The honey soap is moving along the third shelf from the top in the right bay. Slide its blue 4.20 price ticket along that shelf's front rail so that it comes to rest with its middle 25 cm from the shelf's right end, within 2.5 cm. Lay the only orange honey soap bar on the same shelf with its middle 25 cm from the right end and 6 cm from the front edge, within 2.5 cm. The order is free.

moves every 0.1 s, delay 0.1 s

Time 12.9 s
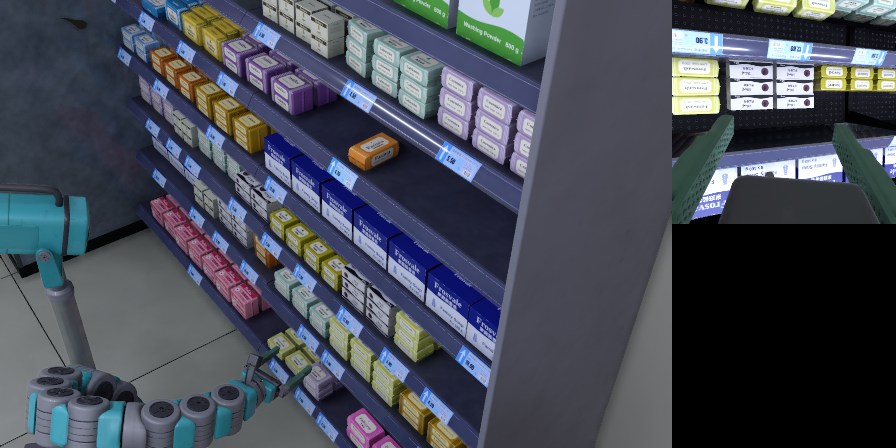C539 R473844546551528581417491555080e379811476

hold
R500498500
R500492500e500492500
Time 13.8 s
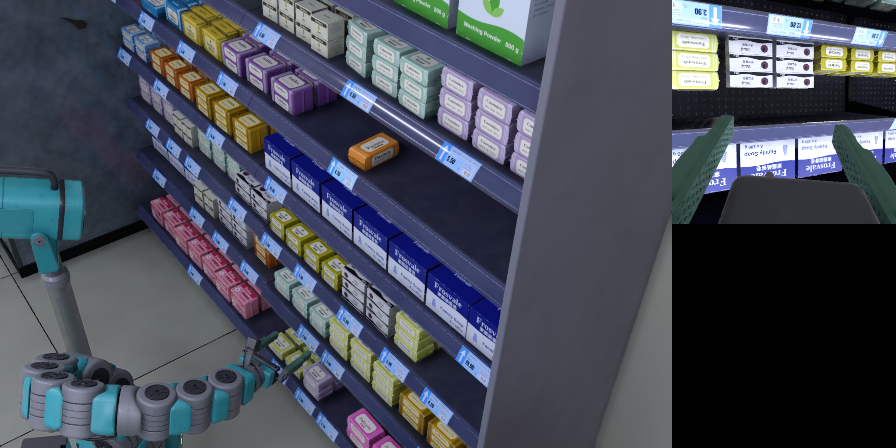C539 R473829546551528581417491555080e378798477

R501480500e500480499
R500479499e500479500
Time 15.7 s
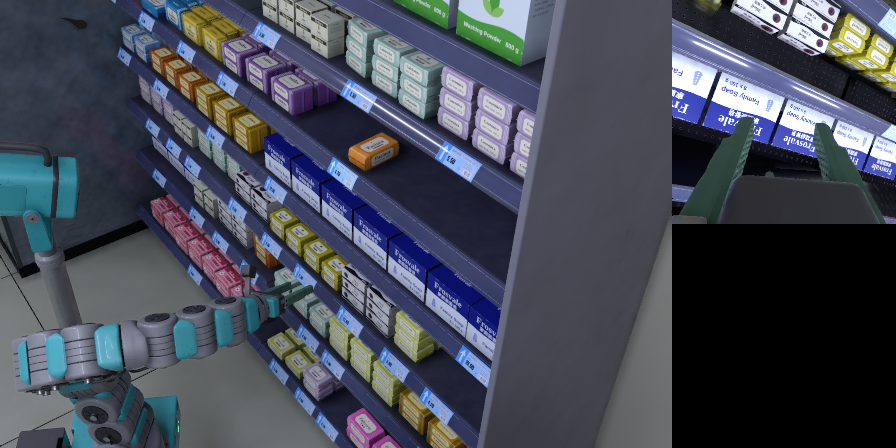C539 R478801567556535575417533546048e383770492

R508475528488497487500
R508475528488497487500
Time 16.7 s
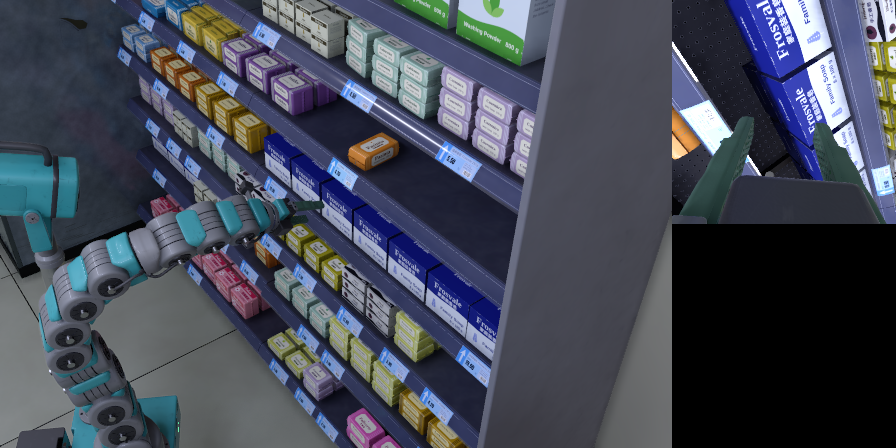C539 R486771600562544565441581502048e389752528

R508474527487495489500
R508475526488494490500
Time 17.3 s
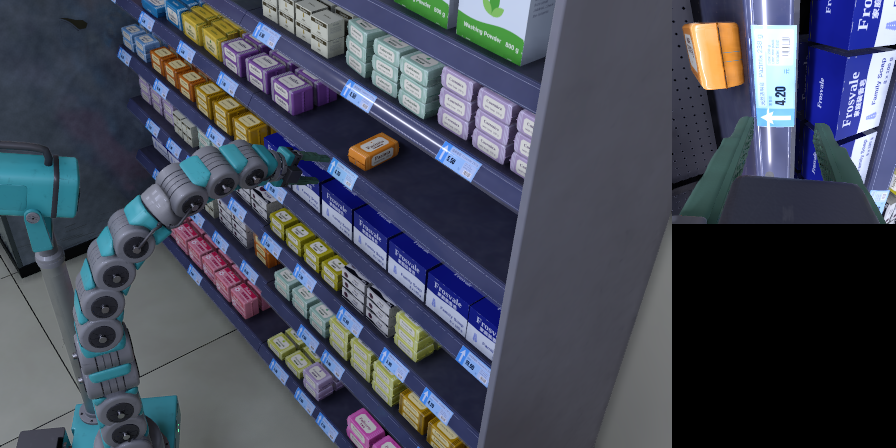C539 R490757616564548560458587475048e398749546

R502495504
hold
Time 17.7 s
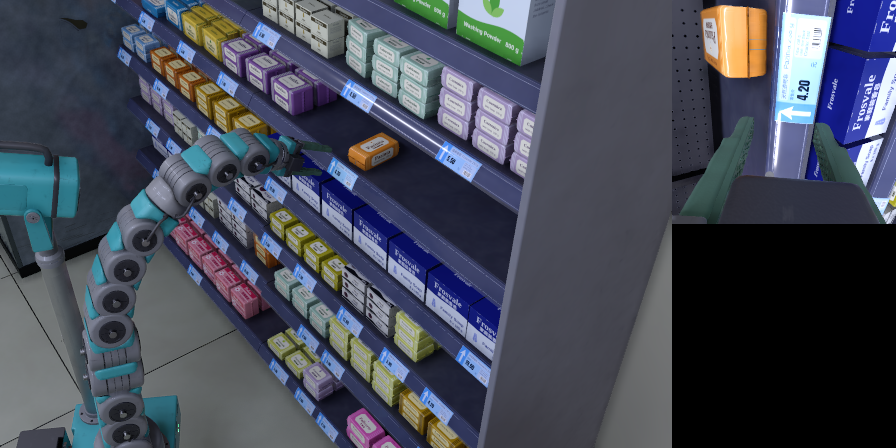C539 R491756618565548559460587472048e399749547

hold
hold
R500498498
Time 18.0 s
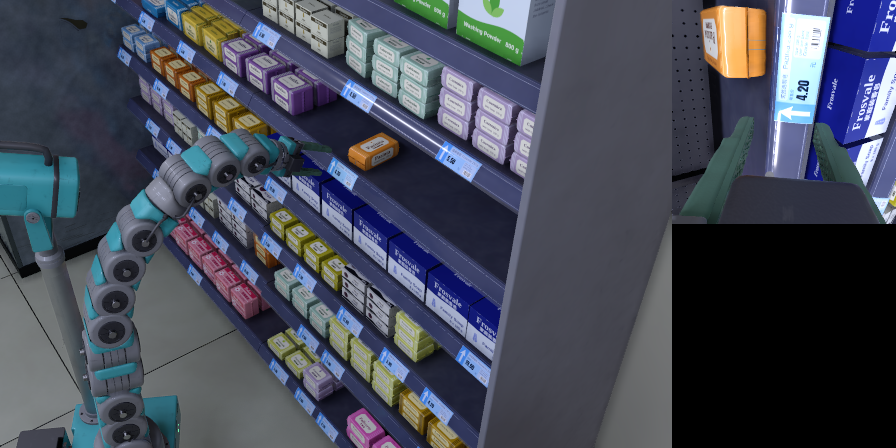C539 R491756618565548559460587472048e399749547

R499498497
hold
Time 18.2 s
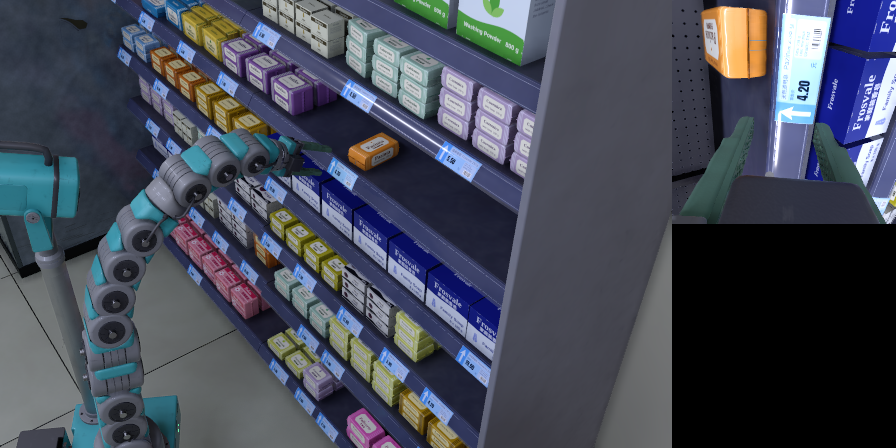C539 R491755617565548559460587472048e399749547

hold
R500499499
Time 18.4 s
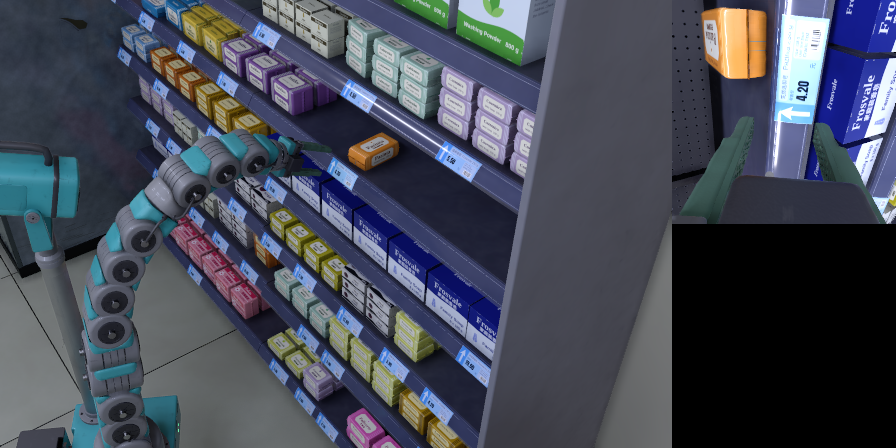C539 R491755617565548559460587472048e399749547

hold
R499501503500500500460
R497504509500500500460
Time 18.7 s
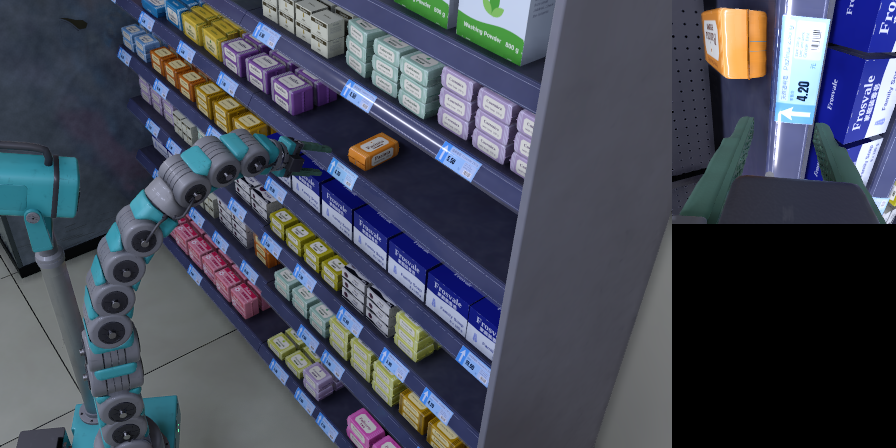C539 R490756618565548559460587472048e399749547

R497507514500500500460
R497509516500499500460
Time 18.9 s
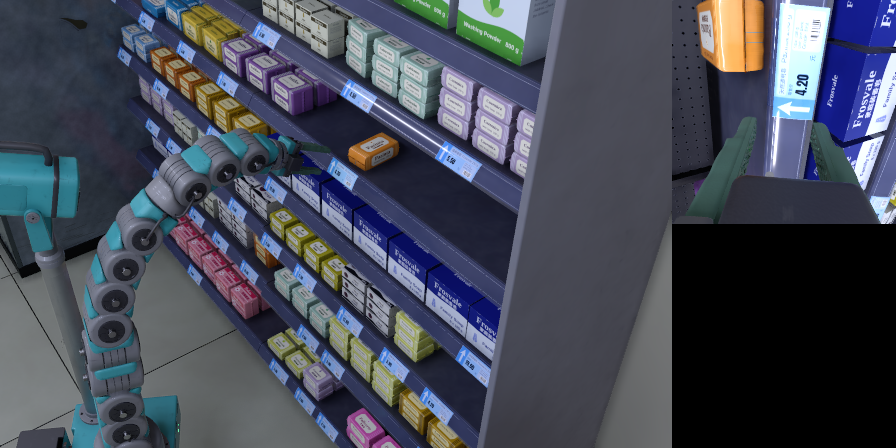C539 R490757621565549559460587472035e399750549

R499508514500499500465
R502506509
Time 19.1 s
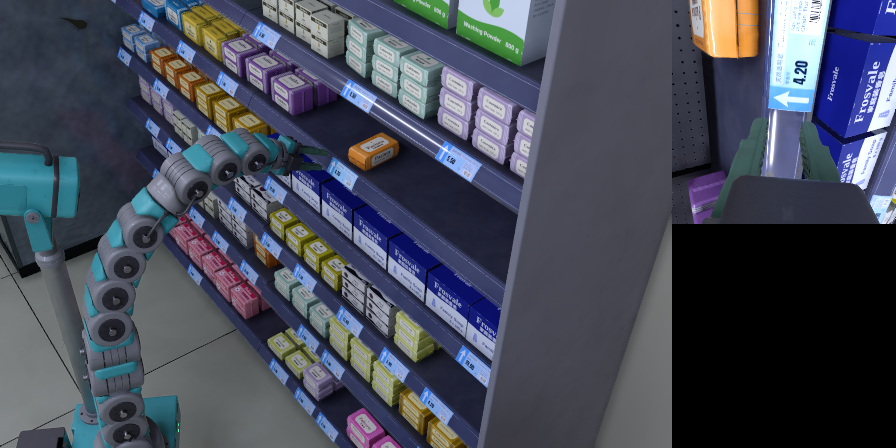C539 R490759625564549559460587471017e399750551

R504505506
R506505504
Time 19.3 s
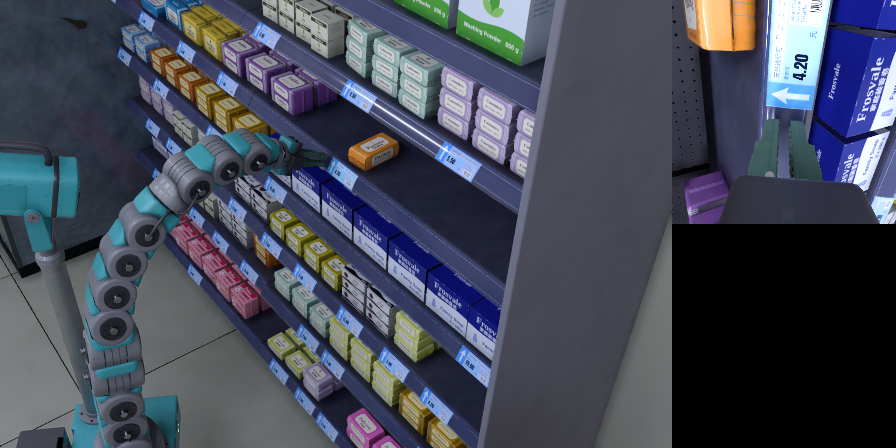C539 R491761626564549559460587471000e400751552

R507504500
R508502494
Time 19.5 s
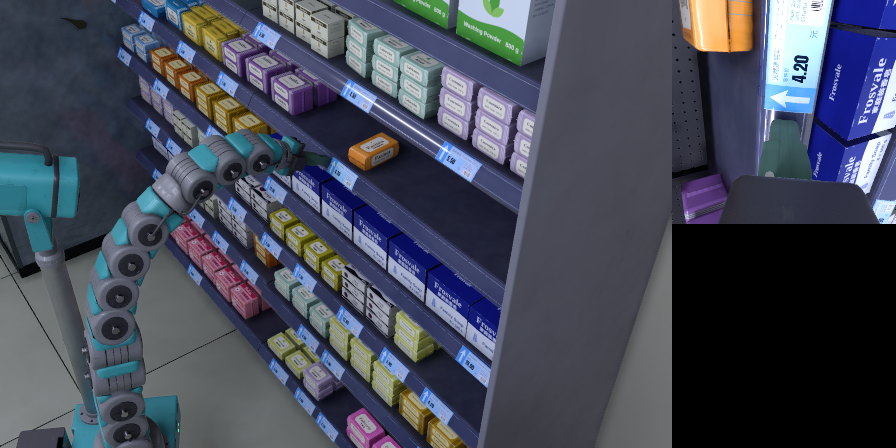C539 R491761627564549560461587471000e401751553

R513502489
R516502484
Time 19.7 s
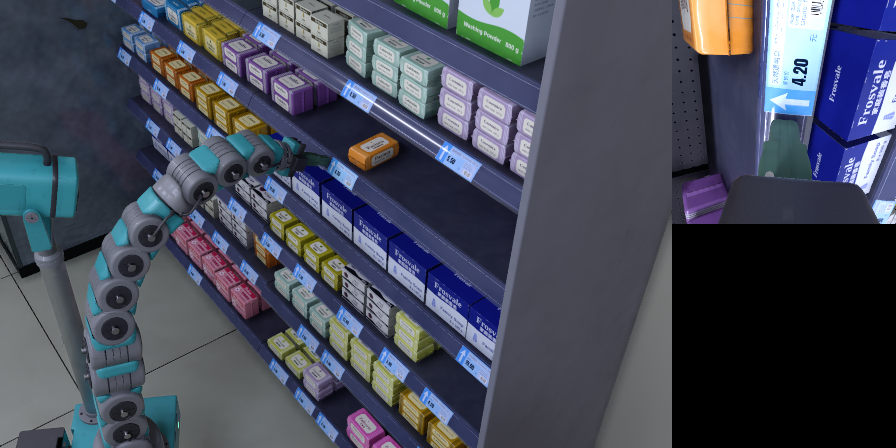C539 R493761624564548560461587471000e402751551

R520503479500501500500
R524503474500501499500
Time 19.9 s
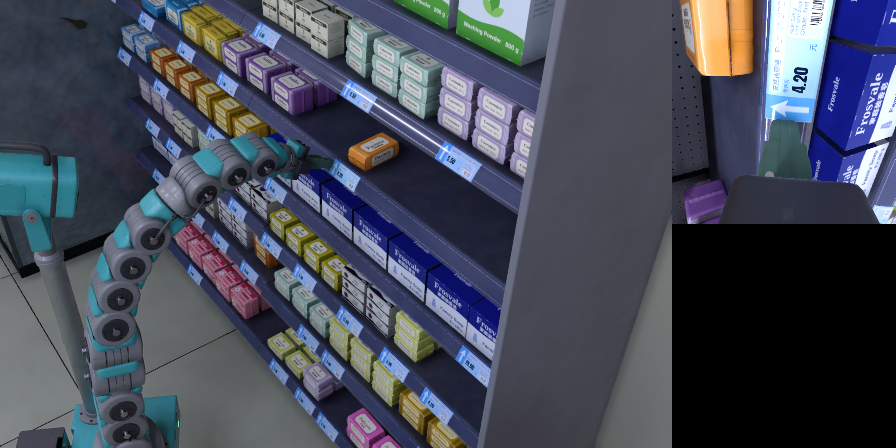C539 R496761621564548560461587472000e404751549

R527503469
R528503467501501500500
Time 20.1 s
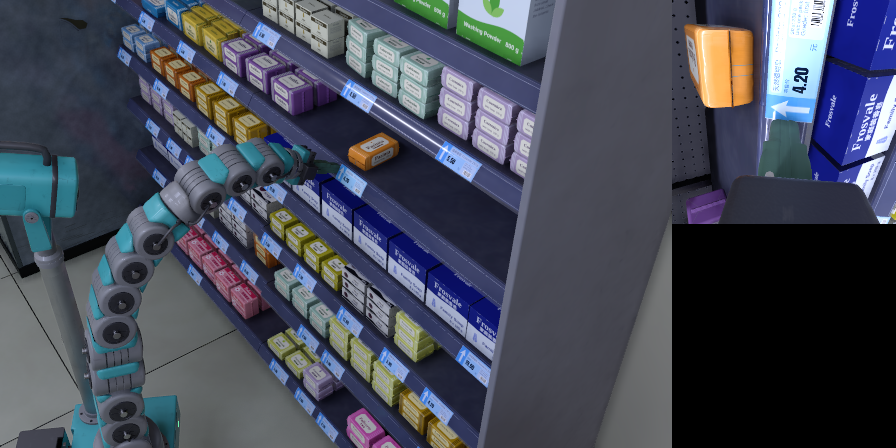C539 R500761615564547560461588472000e406751545

R528503467
R529504467500501499500
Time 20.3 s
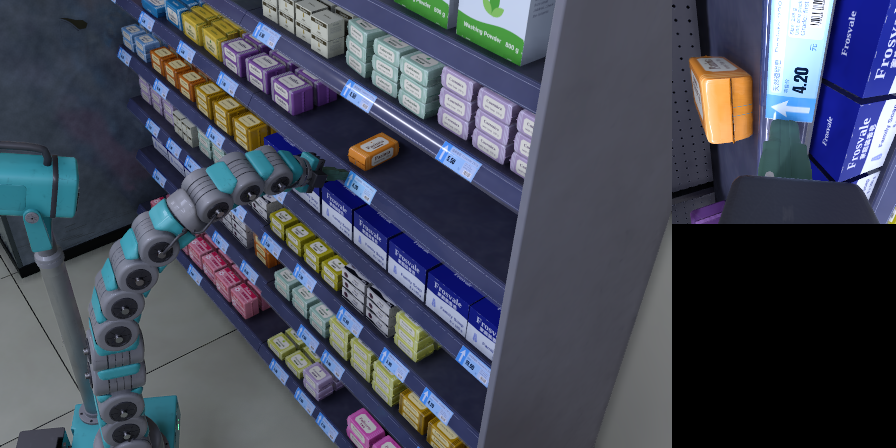C539 R505761608564547561461588473000e410751540

R529504467
R529504467
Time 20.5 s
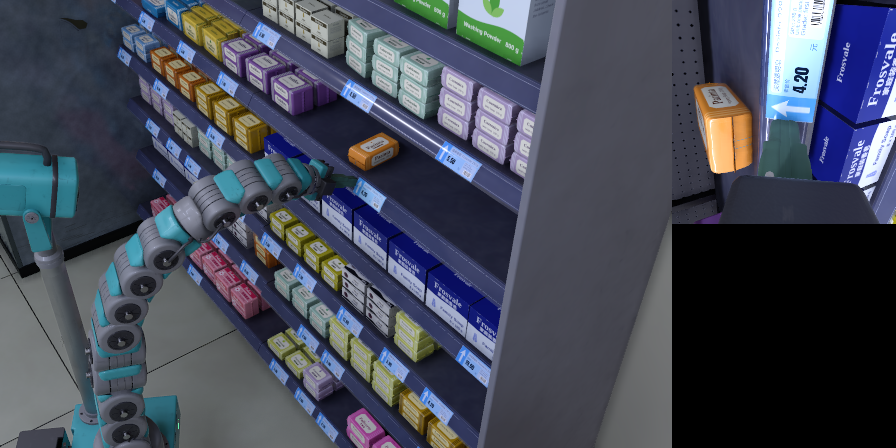C539 R510761601565546561462589473000e414752536

R529504467
R530503467500502499500
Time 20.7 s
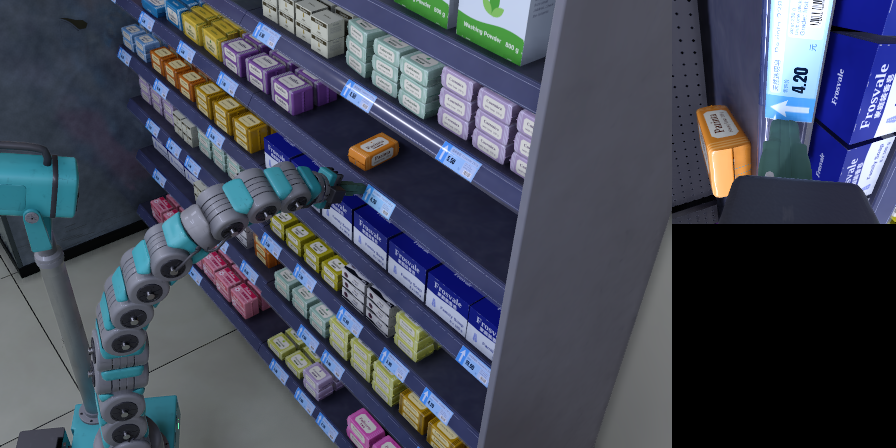C539 R515761594564546562462589473000e418753531

R530503467
R530504466500502499500
